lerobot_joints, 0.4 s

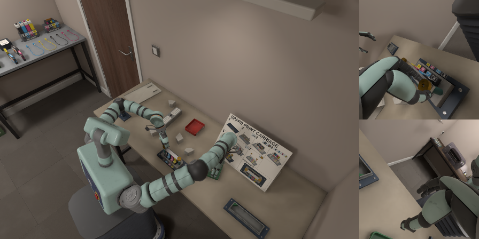R joints 119 50 -127 61 -98 140 -53, 522 -309 180, 0 1 -100, -95 -30 0, 63, tips 13 2 105, 18 77 106, 3 77 105. L joints 76 57 -63 113 -98 69 132, 420 60 99, 1 0 -100, 9 100 0, 12, tips 13 -21 104, 13 -55 105, 6 -36 61. Torso joints 225. Base. Camera -20 -687 1314, 40 53 -74, 79 -61 -1
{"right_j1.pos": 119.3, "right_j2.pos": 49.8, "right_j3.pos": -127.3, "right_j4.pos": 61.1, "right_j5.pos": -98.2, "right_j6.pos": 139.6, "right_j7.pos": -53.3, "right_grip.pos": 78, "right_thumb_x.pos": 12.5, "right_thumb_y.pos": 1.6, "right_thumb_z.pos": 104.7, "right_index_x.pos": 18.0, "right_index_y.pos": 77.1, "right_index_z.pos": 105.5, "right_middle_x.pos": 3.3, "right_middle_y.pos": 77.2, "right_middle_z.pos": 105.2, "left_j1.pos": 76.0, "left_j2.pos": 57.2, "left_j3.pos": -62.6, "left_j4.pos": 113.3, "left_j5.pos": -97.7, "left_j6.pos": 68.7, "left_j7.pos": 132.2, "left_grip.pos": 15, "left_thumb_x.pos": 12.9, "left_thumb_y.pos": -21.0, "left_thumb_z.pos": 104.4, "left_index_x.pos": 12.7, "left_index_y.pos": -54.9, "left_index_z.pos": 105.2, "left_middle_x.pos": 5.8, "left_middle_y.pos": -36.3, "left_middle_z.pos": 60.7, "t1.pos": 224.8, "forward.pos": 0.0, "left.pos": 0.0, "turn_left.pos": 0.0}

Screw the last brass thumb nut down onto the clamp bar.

{"right_j1.pos": 119.3, "right_j2.pos": 49.8, "right_j3.pos": -127.3, "right_j4.pos": 61.2, "right_j5.pos": -98.2, "right_j6.pos": 139.6, "right_j7.pos": -53.3, "right_grip.pos": 78, "right_thumb_x.pos": 12.5, "right_thumb_y.pos": 1.0, "right_thumb_z.pos": 104.7, "right_index_x.pos": 18.0, "right_index_y.pos": 76.8, "right_index_z.pos": 105.5, "right_middle_x.pos": 3.2, "right_middle_y.pos": 77.0, "right_middle_z.pos": 105.2, "left_j1.pos": 85.5, "left_j2.pos": 47.3, "left_j3.pos": -70.8, "left_j4.pos": 95.2, "left_j5.pos": -85.2, "left_j6.pos": 94.5, "left_j7.pos": 72.6, "left_grip.pos": 0, "left_thumb_x.pos": 13.5, "left_thumb_y.pos": -34.0, "left_thumb_z.pos": 101.3, "left_index_x.pos": 14.9, "left_index_y.pos": -42.9, "left_index_z.pos": 101.2, "left_middle_x.pos": 5.8, "left_middle_y.pos": -36.3, "left_middle_z.pos": 56.3, "t1.pos": 224.8, "forward.pos": 0.1, "left.pos": 0.1, "turn_left.pos": 0.0}
